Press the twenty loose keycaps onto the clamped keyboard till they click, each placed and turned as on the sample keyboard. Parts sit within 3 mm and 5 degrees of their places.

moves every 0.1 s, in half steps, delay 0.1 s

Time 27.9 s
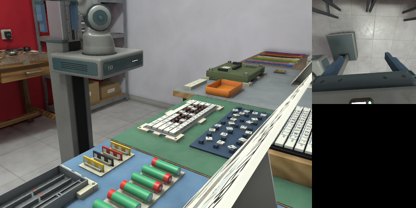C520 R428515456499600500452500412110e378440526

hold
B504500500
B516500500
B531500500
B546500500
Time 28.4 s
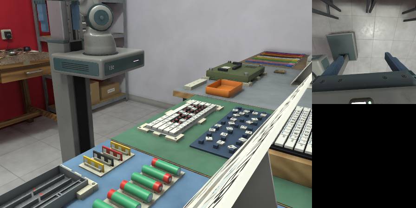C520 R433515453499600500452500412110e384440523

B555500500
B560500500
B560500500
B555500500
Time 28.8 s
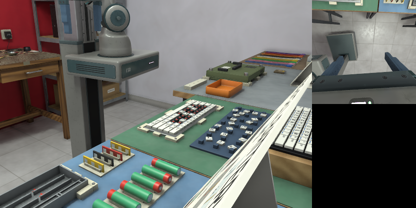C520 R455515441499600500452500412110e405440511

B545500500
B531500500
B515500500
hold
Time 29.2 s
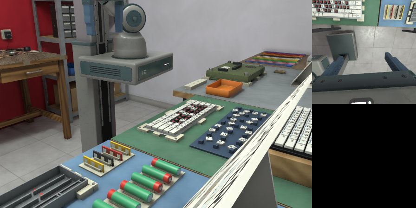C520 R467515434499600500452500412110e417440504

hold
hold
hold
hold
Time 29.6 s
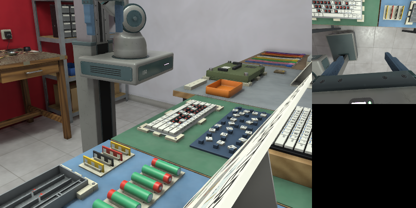C520 R467515435499600500452500412110e417440505

hold
R517504492500490500460
R539508483499476499460
R571518468499458499460
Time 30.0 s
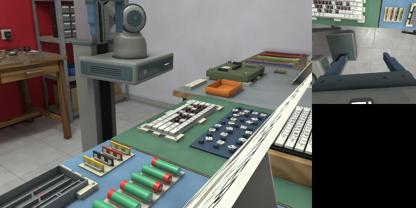C520 R470516433500600500459500409071e417441501

R594524458500444500460
R607532454500438500463
R607536454500436500500
R605540455499436499500
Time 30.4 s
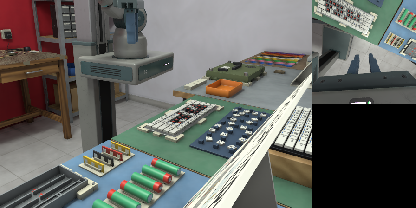C520 R491522424500600501500501400024e426449481

R604544454499436499500e558562406
R600550455499436499500
R597556458497436500500
R592564459497436500500
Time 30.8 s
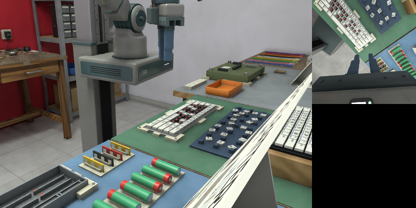C520 R511532415500600501545501411024e439462463

R589572462497436500500
R580582463499436499500
R571590468499436499500e564564458
R558600474499436499500e564546469
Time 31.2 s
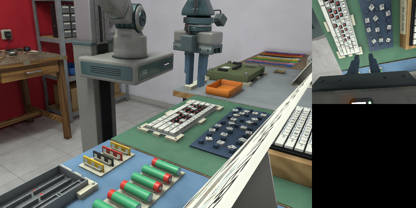C520 R529548407500600501580501440024e454476452

R546604479497438500500e559534479
R529596487497446500500e549524485
R516582491499454499500e532522490
R504558496499468499500
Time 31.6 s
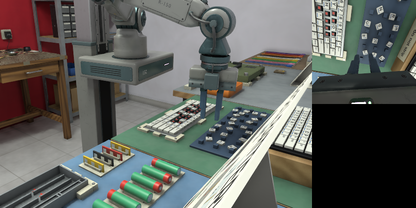C520 R536570404500600501598501480024e465482448

R501538499499480499500
R500518500499490499500
hold
hold
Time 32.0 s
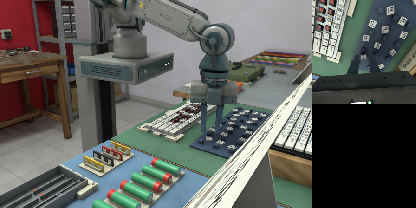C520 R536573404500600500599500486024e466485447

hold
R497502494
R496506490e508496500
R498512491e511494501
R500516497e511494501
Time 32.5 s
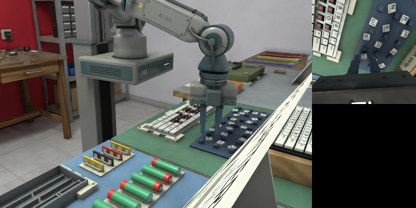C520 R535574403500600500599500486024e467485447

R500518500
R500514500
R500508500
R499504501500500500497
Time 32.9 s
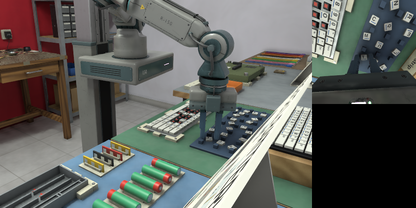C520 R536577402500600500599500486024e468485447

R500500500500500500496
R500500500500500500497
hold
R500500500500500500497
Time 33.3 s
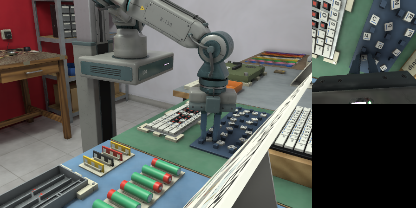C520 R535578402500600500599500486018e468485447

hold
R500500500500500500497
hold
R501496501
R501484501500500500508
R500470503500502500500
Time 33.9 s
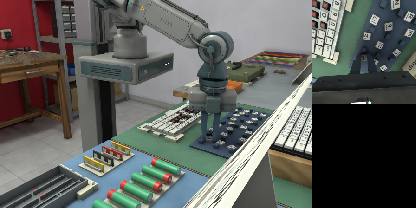C520 R536577403500600500599500486016e468485447

R498470513500518500500
R499474528500540500500
R498484548500564500500
R494488562501584501500
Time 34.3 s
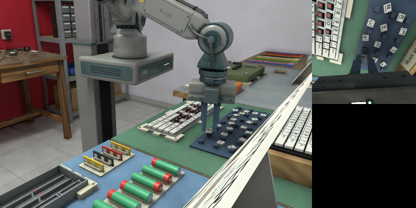C520 R535572406500600500594500467016e466478449

R493494569503592500500
R495496569503594500500e506440524
R495498569503596500500
R498498569501596501500
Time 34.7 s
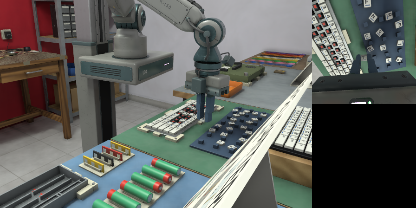C520 R534571420500600500555500416016e467466454

R495500569501596501500
R495502569500594500500e513456523
R495504569501594499500e509464522
R494508568503592500500e508474517
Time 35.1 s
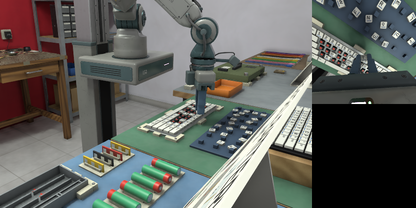C520 R533571435500600499490499401016e470456459

R496512555503576500500e505488509
R498516540501556501500e500502497
R498512521500532500500e497506494
hold
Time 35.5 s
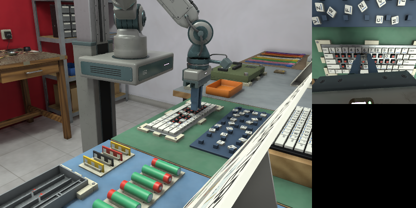C520 R533574445500600500444500417016e471455460

hold
hold
R501506501500500500490
R501510504
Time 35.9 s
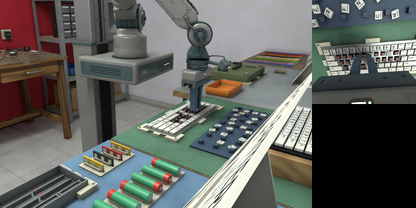C520 R533574445500600500442500419016e470455460

R500514503
R500512500
hold
R500502500500500500510
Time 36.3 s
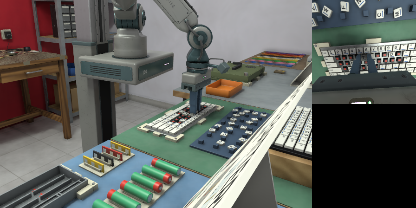C520 R533576446500600500442500419015e471456459

R500500500500500500505
hold
hold
hold
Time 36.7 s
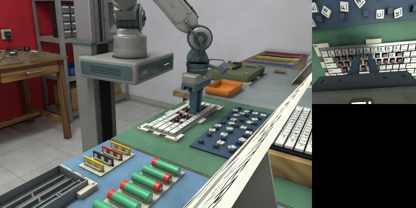C520 R533576446500600500442500419020e471456459

R500494500
R500490500
R499492501
R498498504500500500479
hold
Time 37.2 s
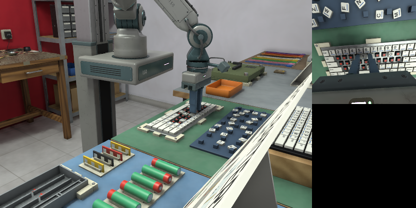C520 R532575446500600500442500419015e471456459

hold
hold
hold
R500506500
R500514500
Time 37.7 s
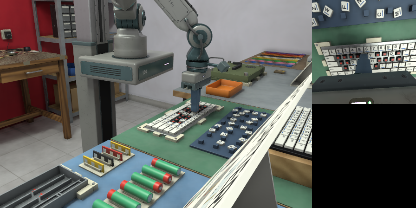C520 R532575446500600500442500419000e471456459

R500516500
R500516500e493518490
hold
hold
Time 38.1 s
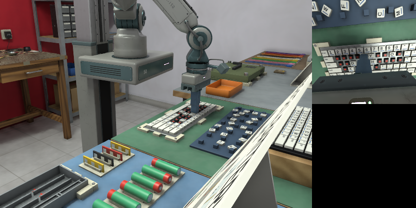C520 R532577446500600499442500419000e470458458

hold
R499496499
R503478497500500500524
R521468484500498500500
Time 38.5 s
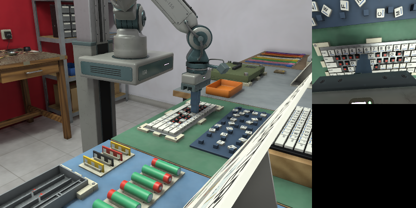C520 R533575446500600500442500419006e469457459

R543470467
R570484444
R590494426500498500500
R600502420500496500500
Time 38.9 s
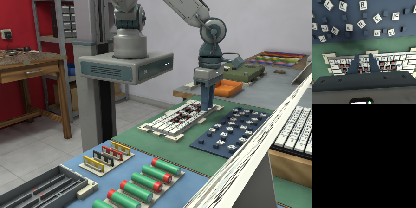C520 R548571433500600500443500418024e476462455

R598510421500496500500
R581518434
R557524453
R531516474
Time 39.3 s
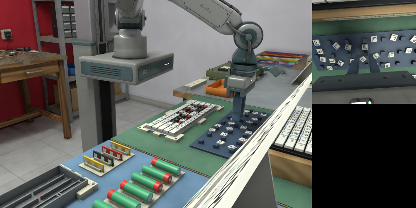C520 R562574422500600501445500417024e490476451

R510506491499498499500
hold
hold
R500508497
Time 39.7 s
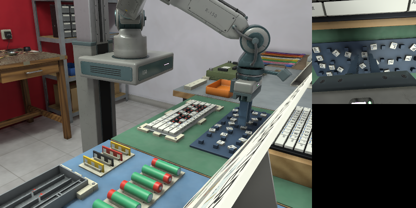C520 R564575421500600500445500416024e491477450

R500514497
R499516499
R499512499
R499508499
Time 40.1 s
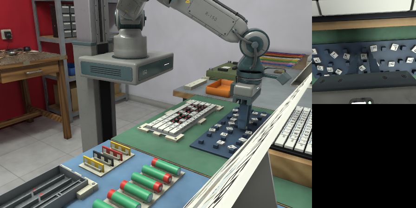C520 R564577420500600500445500416024e491479450

R500504500500502500497
R500500500500502500496
hold
R500498500500500500497
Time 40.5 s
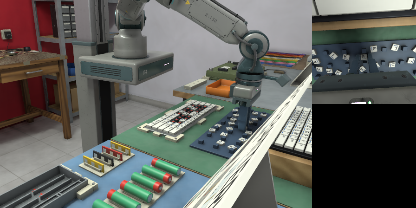C520 R564578420500600500445500417020e491479450

R500500500
R500500500500500500497
hold
hold
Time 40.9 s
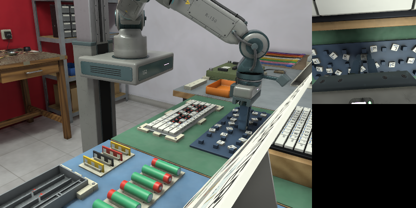C520 R564578420500600500445500417016e491479450

R500498500
R500484500
R497470503
R481466520
R461472541
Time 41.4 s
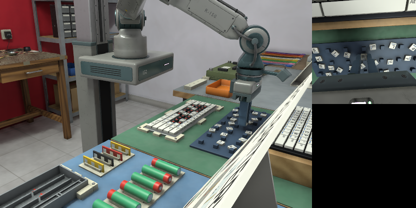C520 R562573421500600500445500417016e489475451

R436480566500502500500e448434520
R418490585
R409498596500504500500
R411504595
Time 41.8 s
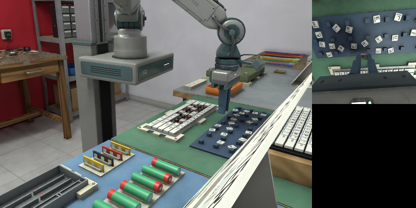C520 R547571438501600499443500418016e477461456

R426514579501502501500
R445520558501502501500
R470516530
hold
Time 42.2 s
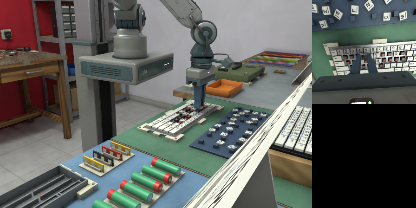C520 R535574450500600499442500418016e472455460

hold
hold
R501500501
R501502501500500500492
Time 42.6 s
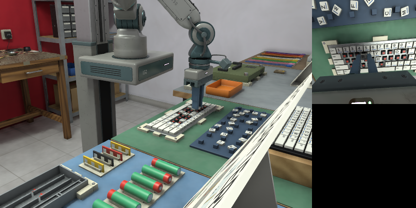C520 R535574450500600500442500419016e472455460

R500506500500500500492
R500510500500500500492
R500512500
R500512500
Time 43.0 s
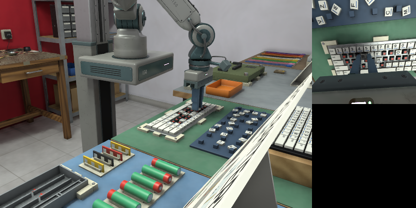C520 R535576450500600500442500419015e472456459

hold
R500502500500500500510
R500502500500500500504
hold
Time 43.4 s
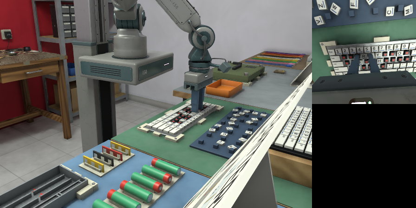C520 R535576450500600500442500419019e472457459

hold
R499500499
R499496499
R500490500
hold
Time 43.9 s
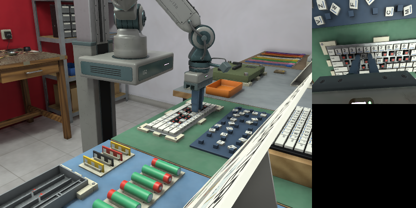C520 R535576450500600500442500419019e472456459

R503496500500500500480
hold
R501500499
hold
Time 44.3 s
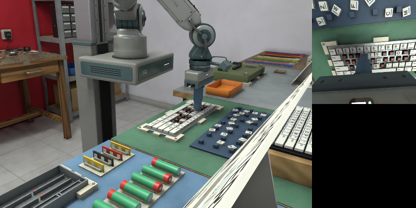C520 R535575450500600500442500419000e472456459

R500502500
R500508500
R500514500
R500516500
R500516500
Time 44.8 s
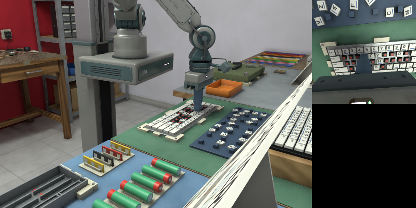C520 R535577450500600500442500419000e473457458

R500516500
hold
hold
R500498500
R503480500501500499524
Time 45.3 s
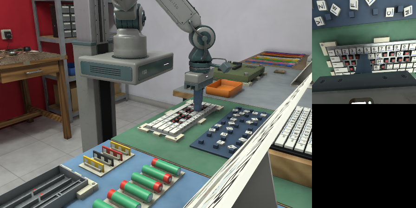C520 R535577450500600499442500419000e473457458

R523468498
R547470498500498500500
R581484497501496501500e558510493
R605494496500494500500e577524489
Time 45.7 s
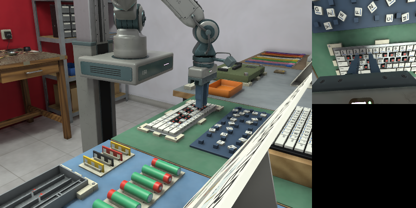C520 R542571450500600500443500418024e477457459

R613498497500494500500
R615502495500494500500
R614504494500494500500
R612508495
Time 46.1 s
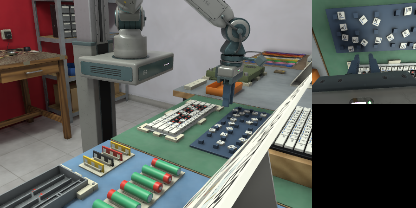C520 R565571448500600501446501416024e495466456

R592516497497496500500
R565520497497496500500
R533514497
R511506498
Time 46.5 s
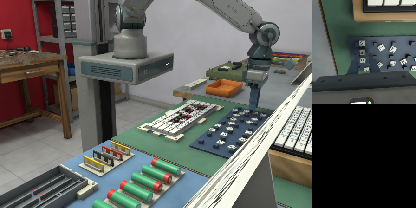C520 R583574448499600500449500414024e507473457

hold
hold
R499506499
R500512497
